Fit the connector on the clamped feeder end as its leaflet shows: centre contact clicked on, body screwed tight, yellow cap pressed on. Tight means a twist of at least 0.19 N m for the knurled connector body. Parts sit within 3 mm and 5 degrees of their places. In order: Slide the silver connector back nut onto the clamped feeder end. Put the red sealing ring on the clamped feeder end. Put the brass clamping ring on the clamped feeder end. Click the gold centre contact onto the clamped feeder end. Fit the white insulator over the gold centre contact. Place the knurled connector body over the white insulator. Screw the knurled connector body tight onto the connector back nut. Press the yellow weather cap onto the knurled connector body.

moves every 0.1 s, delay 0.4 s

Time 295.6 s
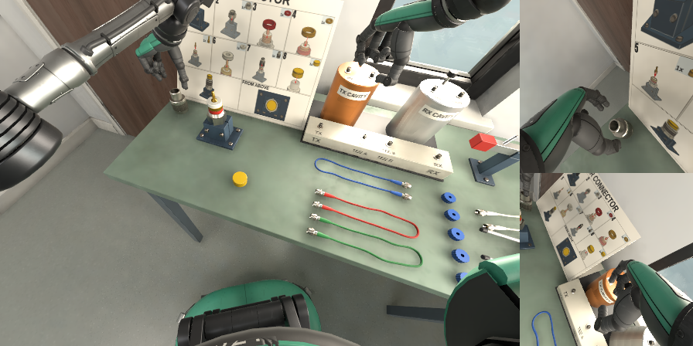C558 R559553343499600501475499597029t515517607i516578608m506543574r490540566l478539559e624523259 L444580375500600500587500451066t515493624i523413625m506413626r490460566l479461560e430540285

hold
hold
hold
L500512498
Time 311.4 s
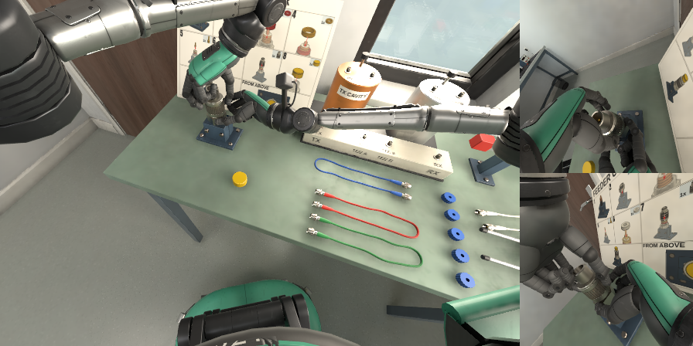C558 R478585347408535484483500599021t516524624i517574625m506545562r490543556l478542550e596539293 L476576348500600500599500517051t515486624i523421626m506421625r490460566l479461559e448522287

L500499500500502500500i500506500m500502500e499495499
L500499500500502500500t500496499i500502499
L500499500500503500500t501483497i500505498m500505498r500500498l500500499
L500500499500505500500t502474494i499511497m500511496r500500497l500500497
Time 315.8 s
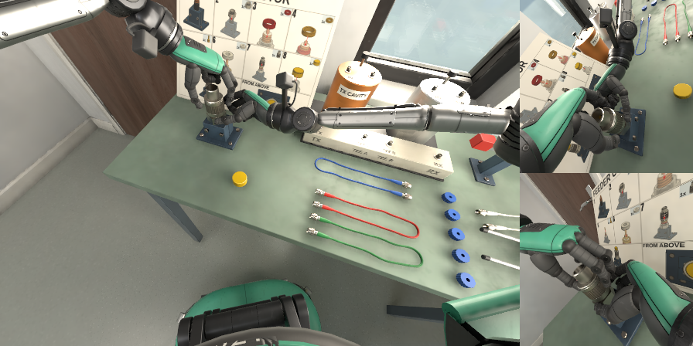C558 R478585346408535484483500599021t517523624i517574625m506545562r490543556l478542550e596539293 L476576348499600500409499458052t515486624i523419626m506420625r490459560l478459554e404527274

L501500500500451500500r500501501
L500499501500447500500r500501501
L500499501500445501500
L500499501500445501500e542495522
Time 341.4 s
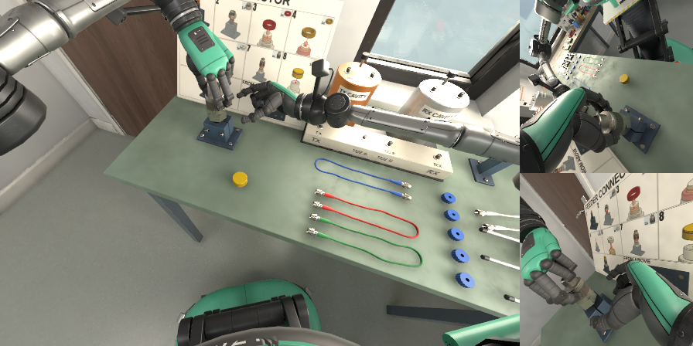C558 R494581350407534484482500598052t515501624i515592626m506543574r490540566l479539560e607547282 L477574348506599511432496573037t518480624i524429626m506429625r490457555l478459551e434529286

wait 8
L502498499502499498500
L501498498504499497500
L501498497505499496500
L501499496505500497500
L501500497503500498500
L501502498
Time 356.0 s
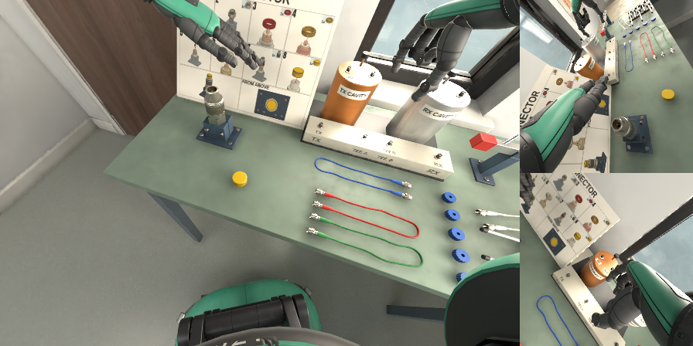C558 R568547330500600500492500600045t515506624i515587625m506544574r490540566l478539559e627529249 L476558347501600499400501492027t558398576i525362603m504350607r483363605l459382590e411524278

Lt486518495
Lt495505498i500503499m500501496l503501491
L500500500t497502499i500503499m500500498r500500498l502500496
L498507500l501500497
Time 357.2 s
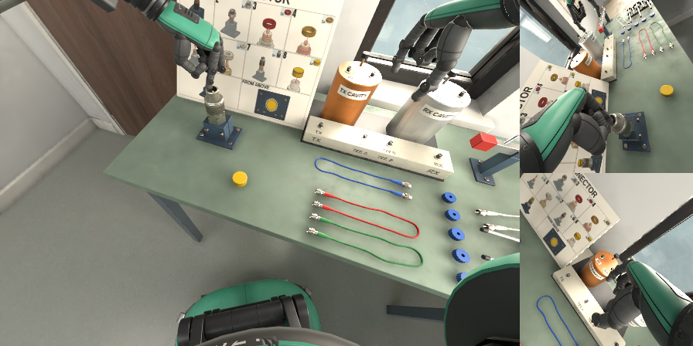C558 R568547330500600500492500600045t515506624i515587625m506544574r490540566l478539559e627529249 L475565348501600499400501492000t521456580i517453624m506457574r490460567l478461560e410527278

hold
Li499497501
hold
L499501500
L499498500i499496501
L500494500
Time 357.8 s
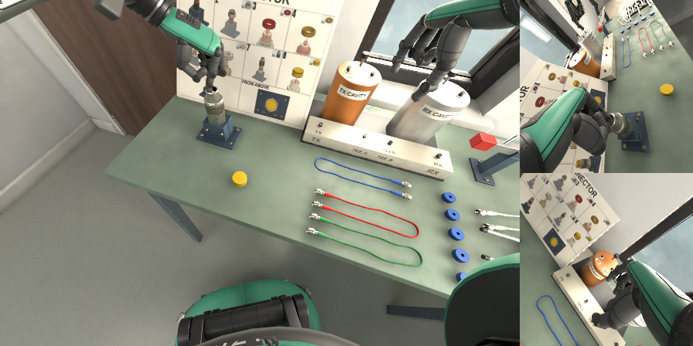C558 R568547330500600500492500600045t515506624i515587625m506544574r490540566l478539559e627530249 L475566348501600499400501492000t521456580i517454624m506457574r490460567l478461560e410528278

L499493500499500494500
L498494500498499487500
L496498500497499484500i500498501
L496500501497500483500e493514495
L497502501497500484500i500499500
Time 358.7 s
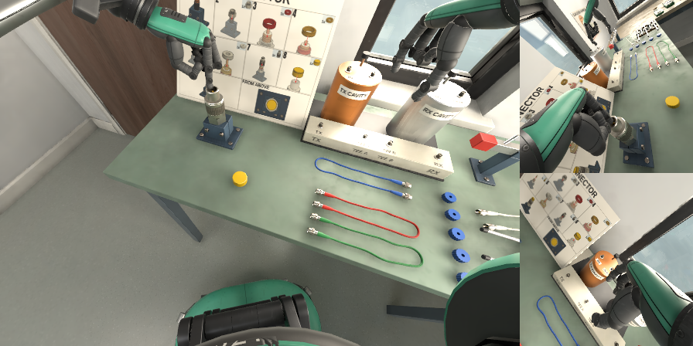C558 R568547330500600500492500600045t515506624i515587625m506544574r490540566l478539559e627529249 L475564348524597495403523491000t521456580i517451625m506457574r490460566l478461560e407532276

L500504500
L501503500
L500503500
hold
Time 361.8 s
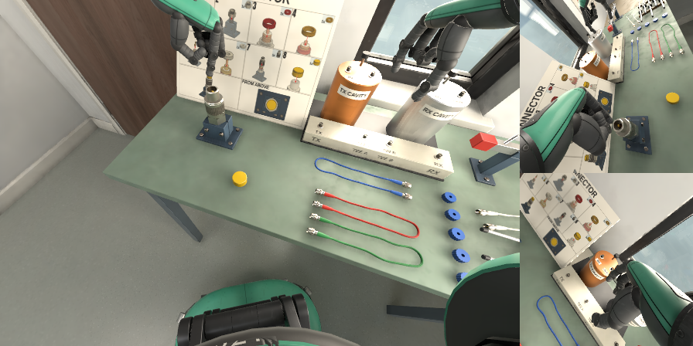C558 R568547330500600500492500600045t515506624i515587625m506544574r490540566l478539559e627529249 L476556347500600500402500483000t521456585i517447626m506457574r490460566l478461560e409522277

Lt500511498
hold
L501502497t500494501i500503501
L508514483t500488501i500508501
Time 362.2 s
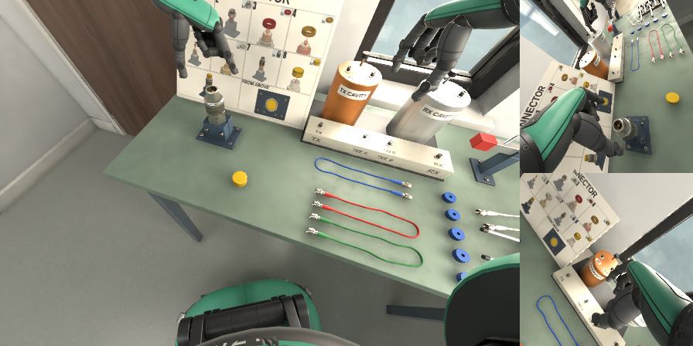C558 R568547330500600500492500600045t515506624i515587625m506544574r490540566l478539559e627529249 L476557347501600500402500483064t515505625i515396624m506457574r490460566l478461560e409522277

L515528468t500488501i500511502
L518536459t500490498i500512499e479512486
L519536458t500490493i500512492e481509486
L519536458500499500500t500488484i500511487
L519537458t501490484i501510484
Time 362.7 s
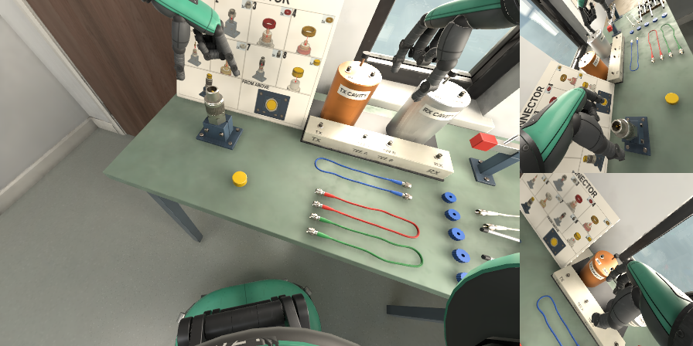C558 R568547330500600500492500600045t515506624i515587625m506544574r490540566l478539559e627529249 L477559345500600500402500483063t515505624i515399625m506457574r490460566l478461560e407523276

L519537459t500496491i500503492
L518538461500500500500t500498497i500502497
L513539471t500495499i500504500m500500499r500500499l501499499e498511497
L507538483t500499499i501502498m500500499l501500500e500511499
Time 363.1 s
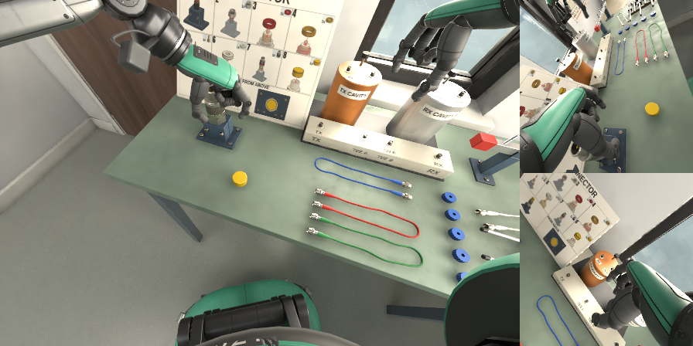C558 R568547330500600500492500600045t515506624i515587625m506544574r490540566l478539559e627529249 L485574328500600500402500482039t516490617i515417618m506457574r490460566l478461560e399528270

L503525494t500497499i500503499
L501510498t500501500i500499499m500500501
Lt500501500
hold
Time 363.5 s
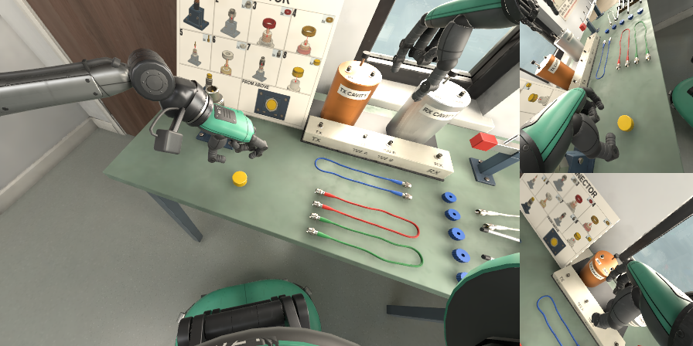C558 R568547330500600500492500600045t515506624i515587625m506544574r490540566l478539559e627529249 L492590313500600500402500482030t516484608i516422609m506456574r490460566l479461559e397533268

L499501500
L499507499
L498513498
L498515497
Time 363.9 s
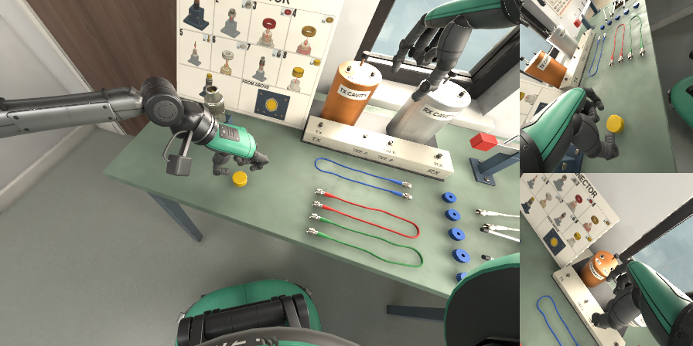C558 R568547330500600500492500600045t515506624i515587625m506544574r490540566l478539559e627529249 L493596311500600500402500482028t516483607i516423608m506457575r490460566l479461560e397535268

L499513498
L500511499
L500508500
L500505500
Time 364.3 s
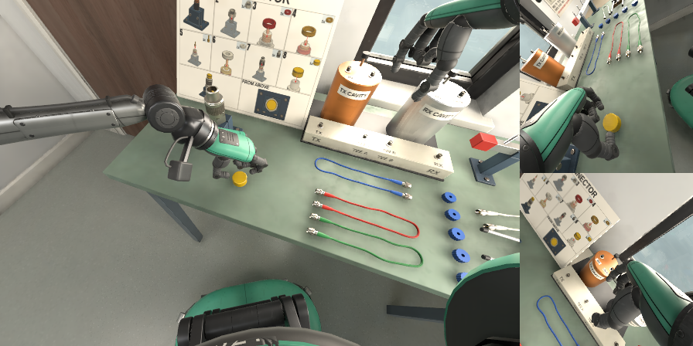C558 R568547330500600500492500600045t515506624i515587625m506544574r490540566l478539559e627529249 L492600310500600500402500482029t516483607i516423608m506456575r490460566l479461560e397536268

L500502500
L500500500
hold
Lt500496500i500503500
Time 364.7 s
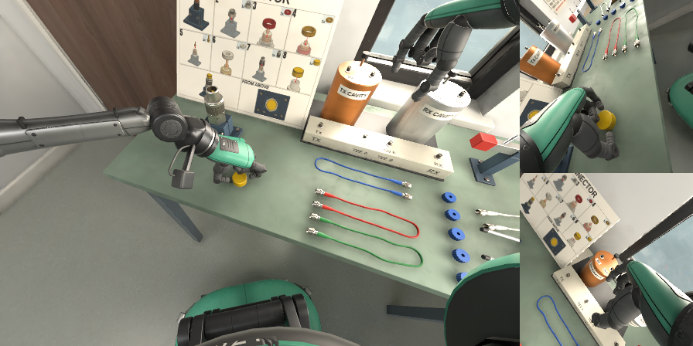C558 R568547330500600500492500600045t515506624i515587625m506544574r490540566l478539559e627529249 L492604310500600500402500482029t516483607i516423608m506456575r490460566l479461560e397539268

Lt501494500i501505500
Li501505500
Li501505500
Li500505500
L500500500500499500500i500505500
Lt499502499i500501499
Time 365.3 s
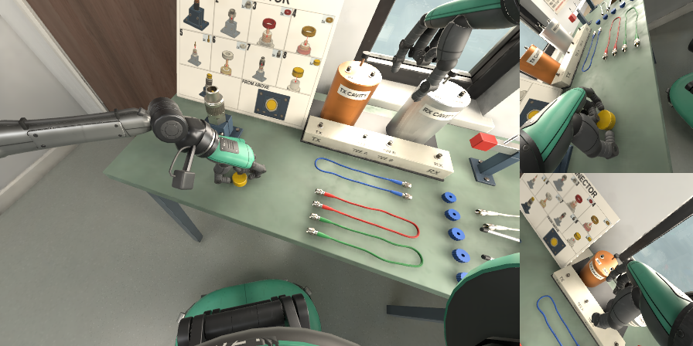C558 R568547330500600500492500600045t515506624i515587625m506544574r490540566l478539559e627529249 L492604310500600500402500482025t516480607i516425608m506456575r490460566l479461560e397539268

Lt500498498i501504498m500500498r500500499l500499499
Lt500493498i501506497m500500497r500500497l500500497
Lt500492498i501507497m500500497
L500498500t500491498i501510497m500500497r500500497l501500497
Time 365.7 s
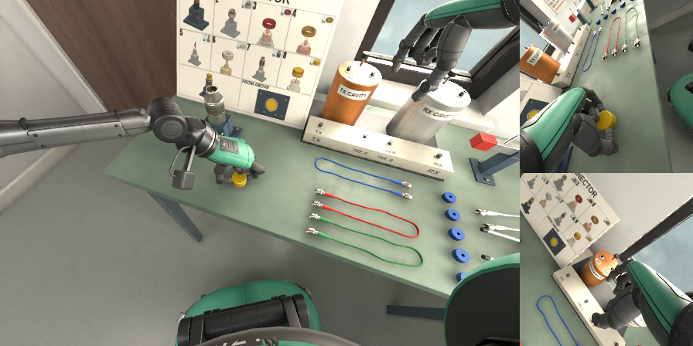C558 R568547330500600500492500600045t515506624i515587625m506544574r490540566l478539559e627529249 L492604310500600500402500481019t517478607i517431608m506456575r490460566l479461560e397539268

L500492500t501491498m500500497r500500497
L500484500m500500497l501499498
L500474499i502510496m500500497r500500497l500500498
L500468500500501500500e497484499
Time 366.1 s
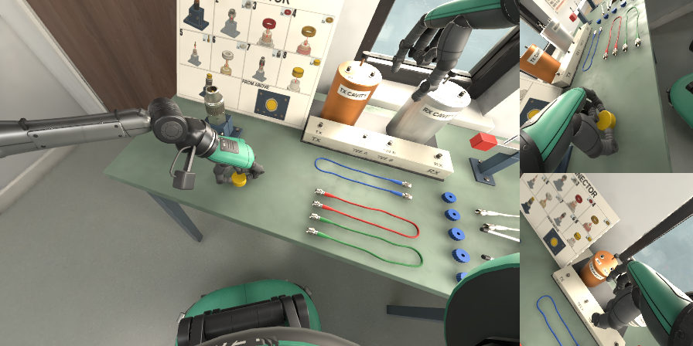C558 R568547330500600500492500600045t515506624i515587625m506544574r490540566l478539559e627529249 L492604310500600500402500481018t517477606i517432607m506456572r490460563l479461557e397539268

L500477500m500500497r500499497l500500498
L500490500
Lm500500497l500499498
Lr499499498
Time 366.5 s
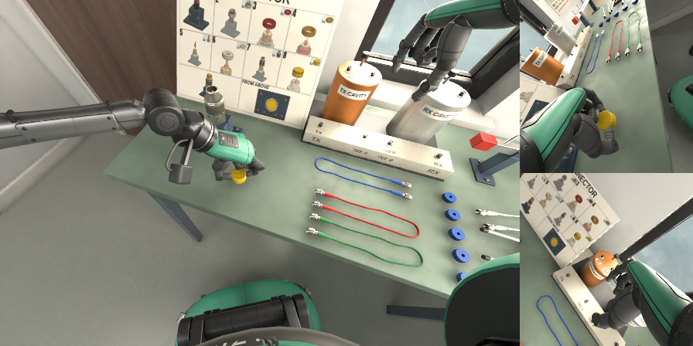C558 R568547330500600500492500600045t515506624i515587625m506544574r490540566l478539559e627529249 L492598310500600500402500481018t518476607i517432608m506456568r490460560l479460554e396537267

hold
Lm500499499r499499499l500499499
L499489502
L498470505
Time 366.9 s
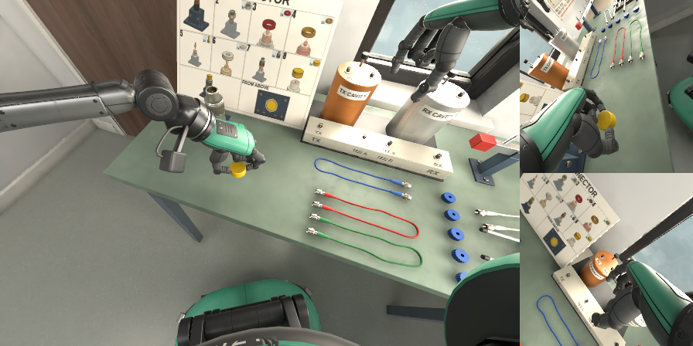C558 R568548330500600500492500600045t515506624i515587625m506544574r490540566l478539559e627530249 L492593310500600500402500482018t518476607i517432608m506456564r491459557l479460552e396534267

L495458512
L491458521500501500500
L488464530e506487506
L485471537e509489508
L483476540
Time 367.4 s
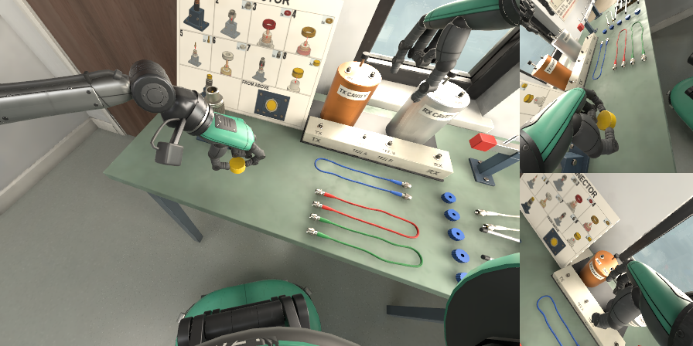C558 R568547330500600500492500600045t515506624i515587625m506544574r490540566l478539559e627530249 L492587311500600500402500482018t518476607i517432608m506455563r490458556l478459551e396532267

L482477541
L482478541
L483478542
L485488536500501500500e519494514
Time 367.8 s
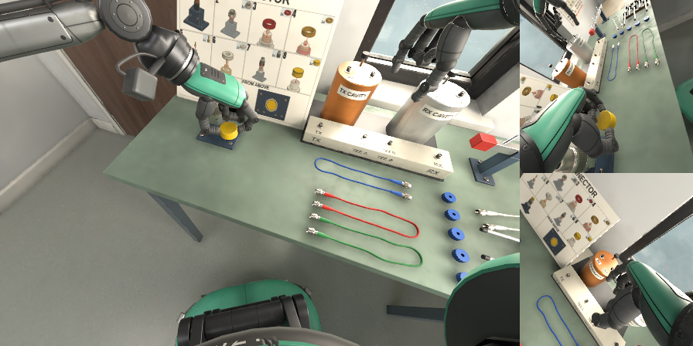C558 R568547330500600500492500600045t515506624i515587625m506544574r490540566l478539559e627530249 L487572323500600500402500482018t518476607i517432608m506455563r490458556l478459551e398527269

L488504527
L492513517
hold
hold
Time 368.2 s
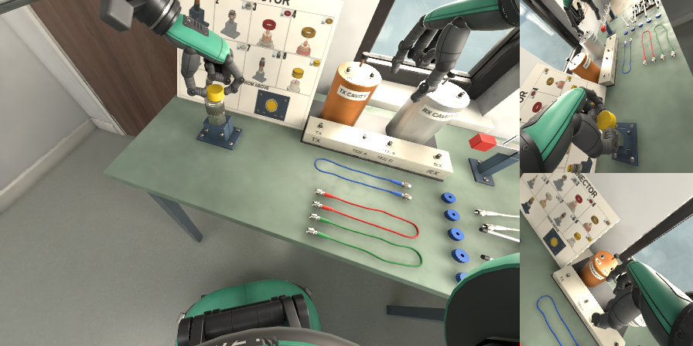C558 R568547330500600500492500600045t515506624i515587625m506544574r490540566l478539559e627530249 L480563340500600499402500483018t518476607i517432608m506455563r490458556l478459551e404526274

L501500499501500501500
hold
hold
L500505500503500499500t499489496i502513494r500499500l500499500
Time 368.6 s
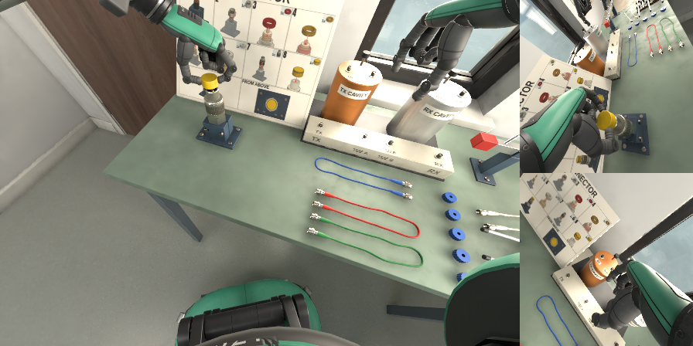C558 R568547330500600500492500600045t515506624i515587625m506544574r490540566l478539559e627529249 L476565348500600499401500483018t518476607i517432608m506455563r490458556l478459551e409526277

L501509500506500498500
L500512500t499487495i502515493
L500510500502500499500
L500512499
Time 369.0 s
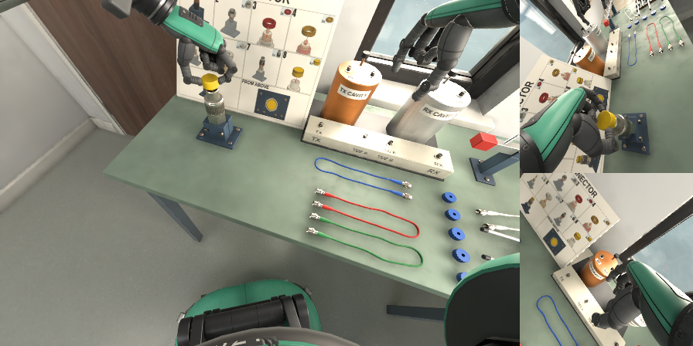C558 R568547330500600500492500600045t515506624i515587625m506544574r490540566l478539559e627529249 L476565348500600500401500483018t518476607i517432608m506455563r490458556l478459551e409526277

L500515500t501488497
L500516500
L500516500
L500507500
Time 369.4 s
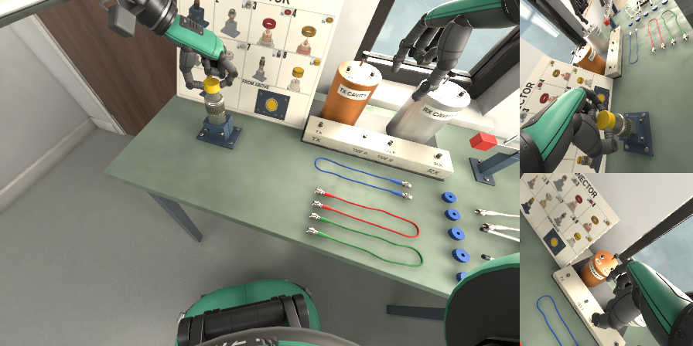C558 R568547330500600500492499600045t515506624i515587625m506544574r490540566l478539559e627529250 L477568348502600506401503483018t517476606i517431608m506455563r490457556l478458551e406528276

hold
L500503499
L500500499
L499498499i502513495
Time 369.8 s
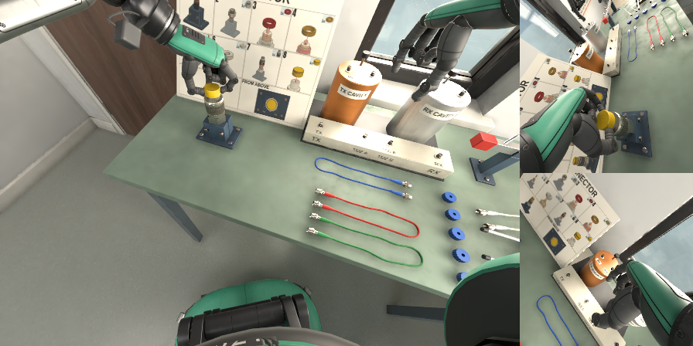C558 R568547330500600500492500600045t515506624i515587625m506544574r490540566l478539559e627529249 L477572348502600506401503484018t517477607i517432607m506455563r490457556l478458551e406530275

L499496499
hold
L499496499
hold
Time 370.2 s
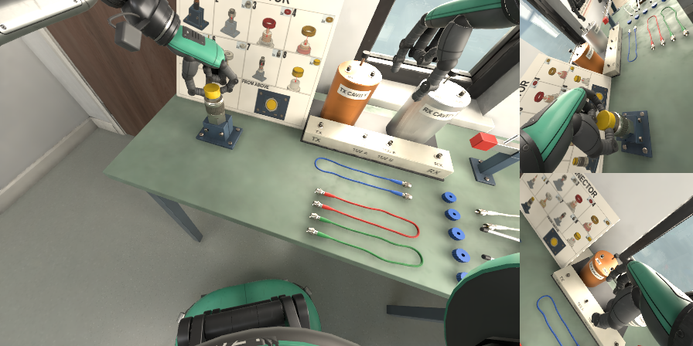C558 R568547330500600500492500600045t515506624i515587625m506544574r490540566l478539559e627529249 L477572348502600506401503484018t517477607i517433607m506455563r490457556l478458551e406530275

L499496500
hold
Lt500490496i502510496
L499496499500499500500t500497499i501504499
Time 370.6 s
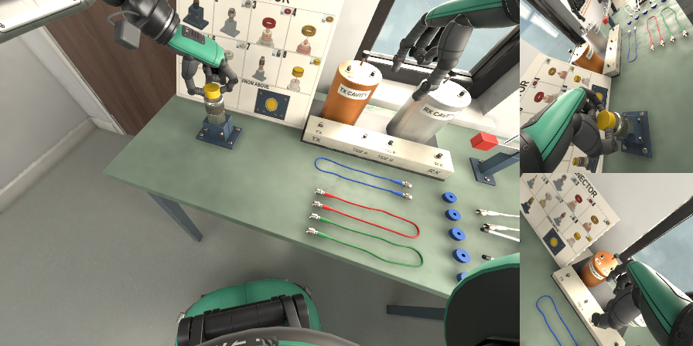C558 R568547330500600500492500600045t515506624i515587625m506544574r490540566l478539559e627529249 L477572348502600506401503484018t517476608i517432607m506455563r490457556l478458551e406530275

L499497499500498500500t500501500i500499500
L499497499500497500500t500502500
L500495500t500502499i500498499
L500483500t500502499i500498499
L497471498t499505500i499494500m500500502r500501501l500501501e500485500
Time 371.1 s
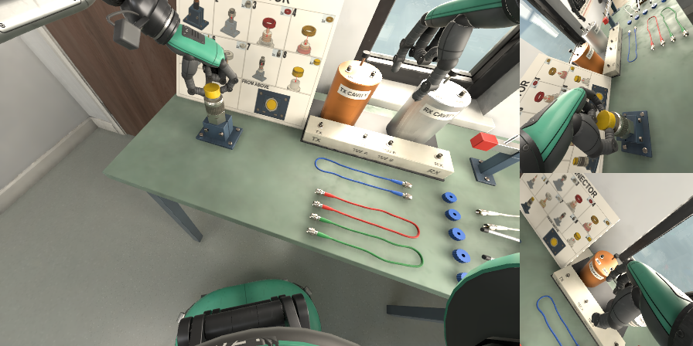C558 R568547330500600500492500600045t515506624i515587625m506544574r490540566l478539559e627529249 L477571348502600505401503483018t517477608i517432607m506455563r490457556l478458551e406530275

L482467490500502500500t499505500i499493500m500501506r500500503l500500503e489484492
L465472482500503500500m500502507r500501504l500501504e477489482
L453479477m500501507r500503505l501502506e469495474
L449483475m500500505r500502506e468497470
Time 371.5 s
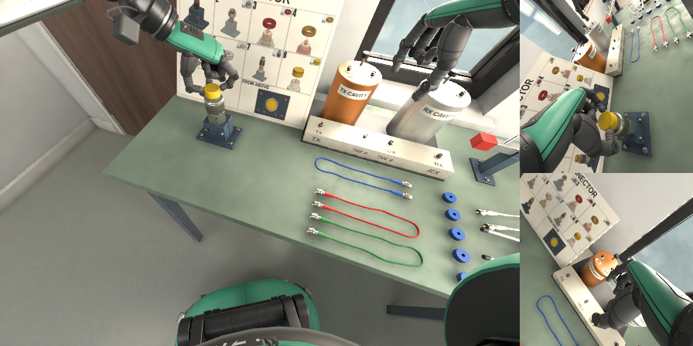C558 R568547330500600500492500600045t515506624i515587625m506544574r490540566l478539559e627529249 L477569348502600505402503481022t517479607i517430607m506455563r490457556l478458551e406528275

L449486474r500501505l501500502e470499468
L452487475l500500502e474499469
L469492483m500500501
Lr500500501
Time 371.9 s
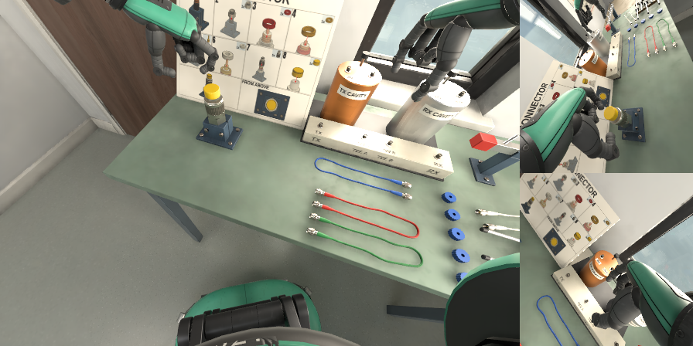C558 R568547330499600500492500600045t515506624i515587625m506544574r490540566l478539559e627529249 L465557342502600506401503483029t516484607i516423607m506457571r490459561l478459555e397524268

L499500500l501501501
hold
hold
hold
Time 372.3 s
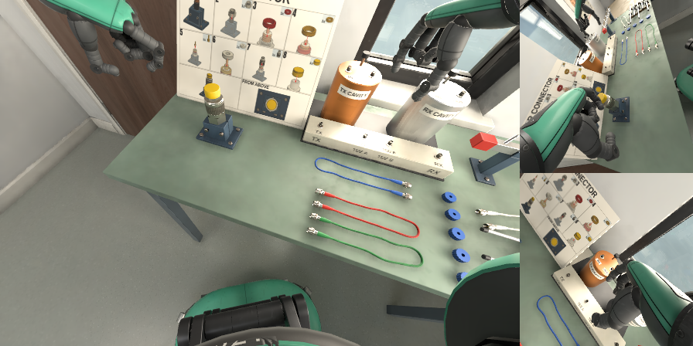C558 R568547330500600500492500600045t515506624i515587625m506544574r490540566l478539559e627529249 L447552333502600506402503483030t516484607i516423607m506457574r490460565l478460559e387523257

hold
hold
hold
hold
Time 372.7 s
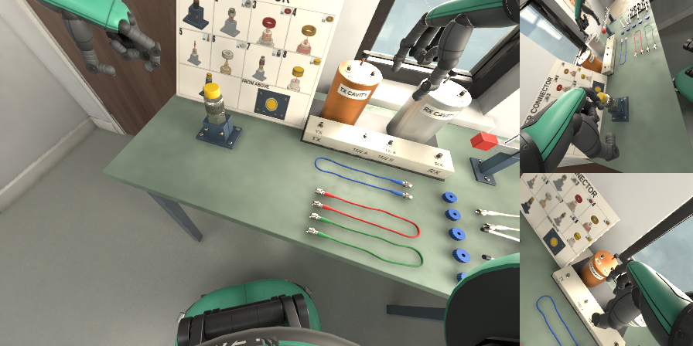C558 R568547330500600500492500600045t515506624i515587625m506544574r490540566l478539559e627529249 L446552333502600506401503483030t516484607i516423607m506457574r490460566l479461560e387523256

hold
hold
hold
hold
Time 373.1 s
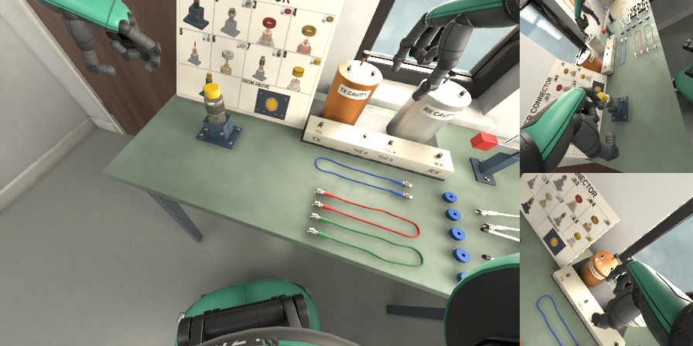C558 R568547330500600500492500600045t515506624i515587625m506544574r490540566l478539559e627529249 L446552333502600505401503483030t516484607i516423607m506457574r490460566l479461560e387523256

hold
hold
hold
hold
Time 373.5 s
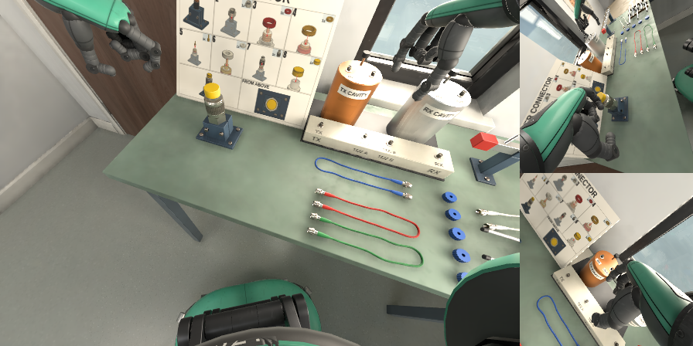C558 R568547330500600500492500600045t515506624i515587625m506544574r490540566l478539559e627529249 L446552333502600505401503483030t516484607i516423607m506457574r490460566l479461560e387523256

done
